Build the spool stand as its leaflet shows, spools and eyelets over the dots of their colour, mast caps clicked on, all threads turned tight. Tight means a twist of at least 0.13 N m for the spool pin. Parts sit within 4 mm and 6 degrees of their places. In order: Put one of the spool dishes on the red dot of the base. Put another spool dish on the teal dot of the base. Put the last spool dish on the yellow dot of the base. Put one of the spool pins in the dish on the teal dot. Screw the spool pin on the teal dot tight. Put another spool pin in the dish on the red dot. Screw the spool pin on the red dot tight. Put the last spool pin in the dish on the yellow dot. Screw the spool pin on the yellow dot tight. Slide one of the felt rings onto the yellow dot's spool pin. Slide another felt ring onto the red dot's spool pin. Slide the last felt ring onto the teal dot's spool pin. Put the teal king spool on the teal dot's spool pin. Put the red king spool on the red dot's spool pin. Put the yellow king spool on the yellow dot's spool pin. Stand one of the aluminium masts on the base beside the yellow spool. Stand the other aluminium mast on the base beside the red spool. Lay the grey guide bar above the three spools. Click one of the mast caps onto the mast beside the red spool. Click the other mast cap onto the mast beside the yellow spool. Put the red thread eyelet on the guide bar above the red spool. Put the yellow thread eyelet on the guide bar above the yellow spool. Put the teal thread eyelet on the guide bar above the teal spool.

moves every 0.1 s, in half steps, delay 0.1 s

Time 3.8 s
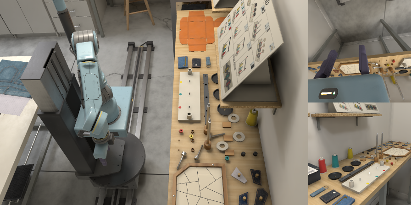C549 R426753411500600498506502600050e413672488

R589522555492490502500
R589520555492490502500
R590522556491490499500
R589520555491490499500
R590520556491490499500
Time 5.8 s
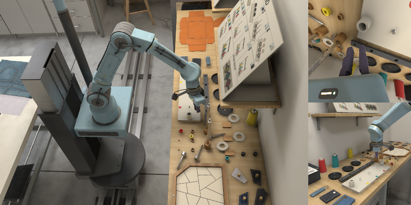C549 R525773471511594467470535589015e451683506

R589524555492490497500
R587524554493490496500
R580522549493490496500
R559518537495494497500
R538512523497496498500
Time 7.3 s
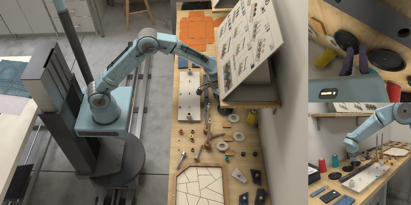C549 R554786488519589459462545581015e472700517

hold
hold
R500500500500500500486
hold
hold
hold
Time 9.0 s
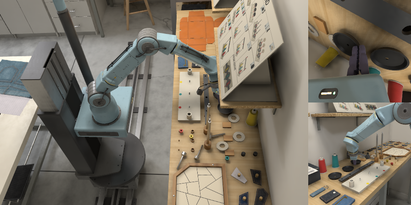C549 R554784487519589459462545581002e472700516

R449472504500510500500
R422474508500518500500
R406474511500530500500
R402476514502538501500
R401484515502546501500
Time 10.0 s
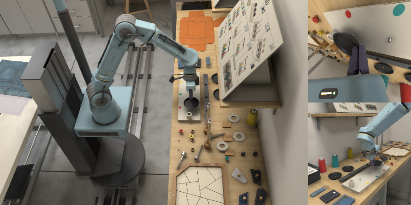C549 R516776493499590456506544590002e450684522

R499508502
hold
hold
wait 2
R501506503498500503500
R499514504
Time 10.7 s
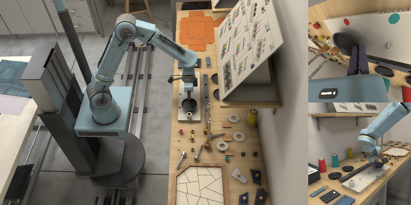C549 R515778493497590456507544590002e450684523

R501518503
R500516500
R500514500
R500512500
R500508500
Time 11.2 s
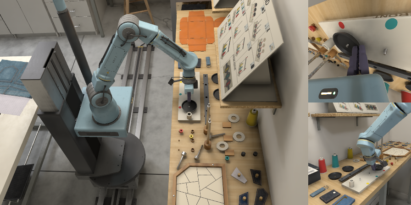C549 R515783494496589455506545589002e453686524

R500504500499500502500
hold
hold
R500502500500500500510
R500502500500500500507
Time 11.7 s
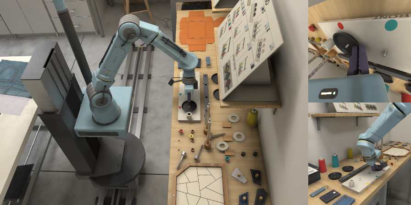C549 R515783494496589455506545589002e454686524

hold
hold
R500496500
R501488506
R502478511
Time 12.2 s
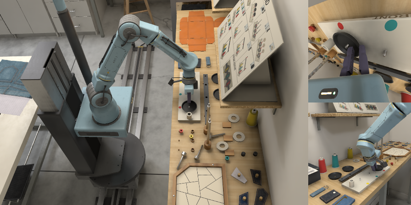C549 R515783494496589455506545589013e453686524

R511472512500494500500
R523474513500486500500
R548492522500470500500
R573508535500454500500
R590508541500444500500
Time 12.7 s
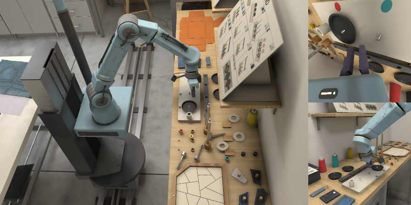C549 R523778499503589455491545589013e453686525

R595498545501438498500
R593500545501440498500
R586508544501446498500
R561512531501460498500
R538512518501474498500
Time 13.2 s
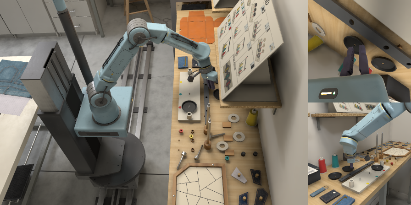C549 R547780510525590463448545573013e462692524

R516506508
R505504503500496500500
hold
hold
R500510500
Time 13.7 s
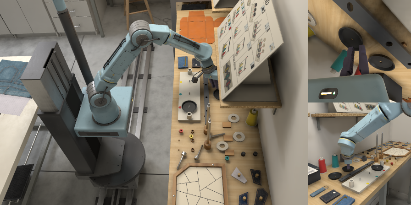C549 R550781512529590466442545568013e465694524

R499520502
R502524501
R501522498
R503518495
R504512493
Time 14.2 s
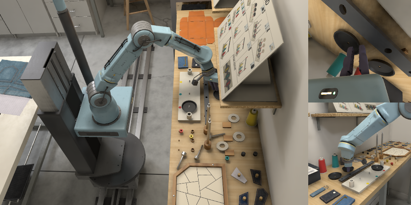C549 R550786512529590466442545568013e467696524

hold
hold
R502500501501500498487
hold
R500500500
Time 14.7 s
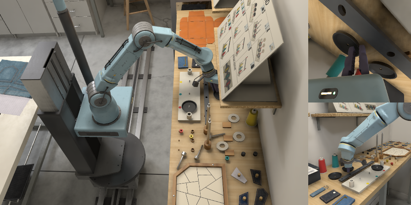C549 R551787511529589466442545568006e468697524

hold
hold
hold
R500498500
R500488500
R500480500
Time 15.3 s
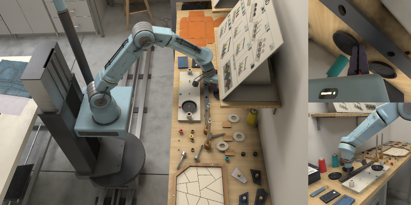C549 R551787511529589466442545568002e467697524

R500484500
hold
R500500500
hold
R498498499
R493488500500502500500
R484476502500504500500
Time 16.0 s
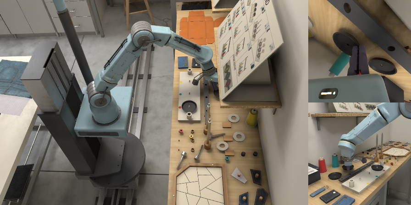C549 R551784511529589466442545568002e466696523

R458462505500508500500
R432456508499516502500
R414458510499526502500
R407470510499536502500
R403490512499548502500
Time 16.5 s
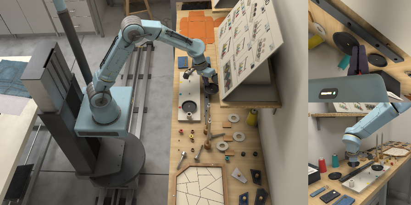C549 R538775513525589463451545575002e455687525

R407508512499554502500
R427518509499542502500
R449518504499526502500
R473518504499514502500
R492516502
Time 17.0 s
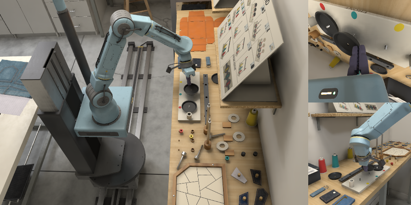C549 R516776515509589456482545587002e445683529

hold
R500502500
hold
R500500500
hold
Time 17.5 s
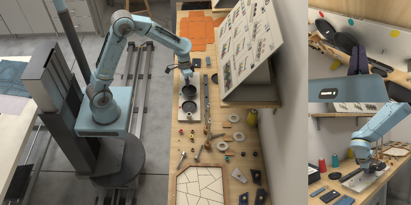C549 R515778516507589455484545588002e446683530

R501508498501500498500
R503516499
R500518500
R500516500
R500516500
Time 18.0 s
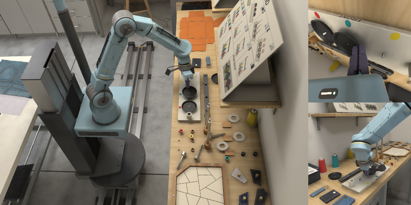C549 R515781515508589456484545588002e447684530

R500514500
R500508500
Re500502507
hold
hold
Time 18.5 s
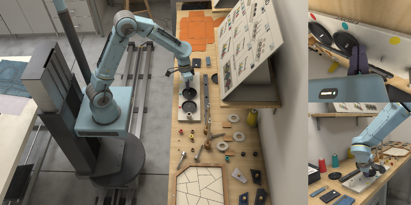C549 R515783515508589456484545588002e449685531

R500500500500500500510
R500500500500500500507
hold
hold
R499498502
R498490506
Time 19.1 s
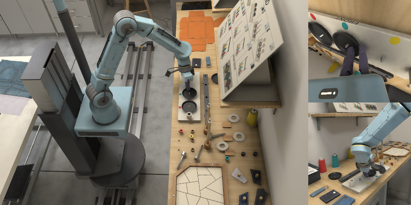C549 R515783515508589456484545588013e448685532

R501480510
R507468512
R515464513500496500500
R541474525500492500500
R566490542500488500500
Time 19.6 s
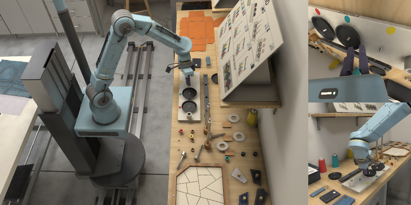C549 R517777518509589456483545588013e446684531

R579502551502484501500
R581504552500484500500
R582508553501484498500
R581512555501484498500
R578516550501484498500
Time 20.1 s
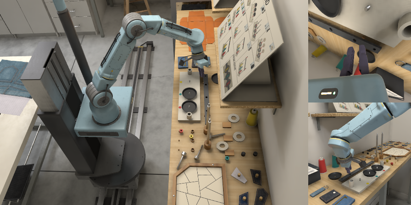C549 R537777531514589458471545585013e459693537

R571520545500486500500
R553516533500490500500
R532510521501494498500
R513504509
hold
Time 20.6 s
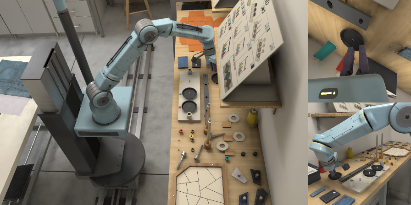C549 R553780541519590460462544581013e470705542

hold
R500498500
R502502501
R500512500
R499520502499498502500
R500524500
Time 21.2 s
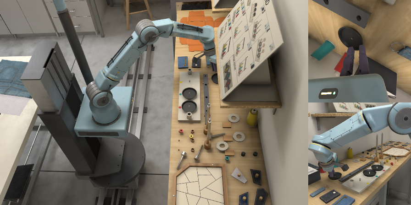C549 R554782542519590460462544581013e470706542

R501524498
R502518494
R502512494
R503506495
hold
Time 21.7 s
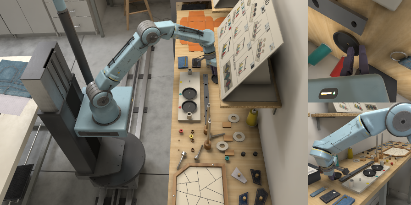C549 R554787541519590460461544581013e472708542

hold
R500500500500500500487
hold
hold
hold
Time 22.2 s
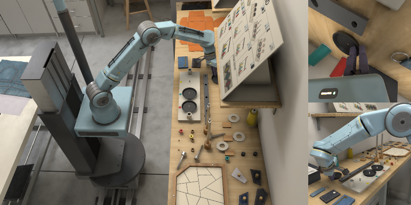C549 R555787541519590460461544581003e472708542

hold
hold
R499498502
R499488502
R500480500
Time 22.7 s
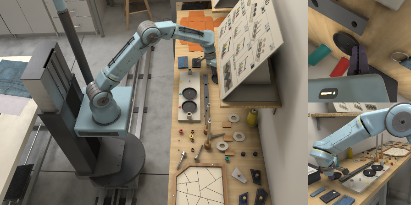C549 R554787541519590460461544581002e472708542

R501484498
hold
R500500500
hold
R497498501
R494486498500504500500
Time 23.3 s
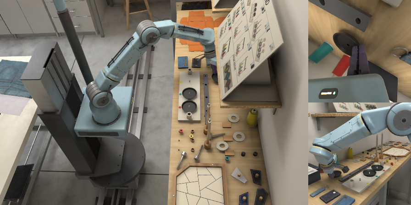C549 R554784541519590460461544581002e471707542

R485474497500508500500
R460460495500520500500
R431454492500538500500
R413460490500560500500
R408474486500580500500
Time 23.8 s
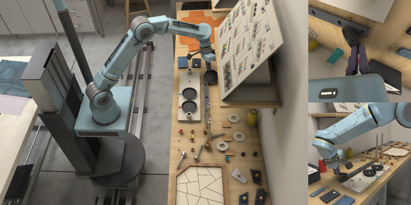C549 R543775539511590457480544587005e465701542

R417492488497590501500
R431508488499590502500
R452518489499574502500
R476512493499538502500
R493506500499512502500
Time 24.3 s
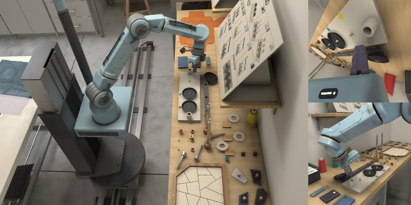C549 R525775536479589460543545578000e461698544

R500502500
hold
R502498501502498501514
R505496503503490502500
R511492509506476509500
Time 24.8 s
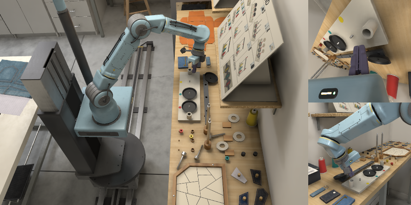C549 R525775537478589460543545578005e462699544

R515490517512456518500
R523494523515442524500
R539504521515438527500
R554514520511442527500
R567518511507454522500
